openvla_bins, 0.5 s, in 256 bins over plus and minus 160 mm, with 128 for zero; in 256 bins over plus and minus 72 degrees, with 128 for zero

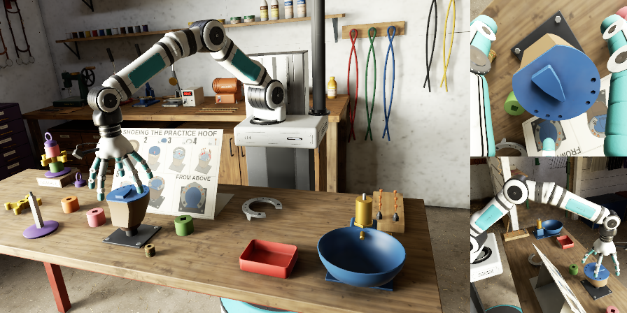R -339 79 1117, 9 94 34, 36 -34 87, 158, tips 0 -90 147, 86 -28 147, 53 72 147, -52 72 147, -86 -28 147. Base. Camera 596, -9 -94 -33

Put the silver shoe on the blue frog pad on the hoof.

175 111 107 117 87 123 238 128 134 128 120 130 129 124 123 128 132 123 128 136 130 129 128 128 128
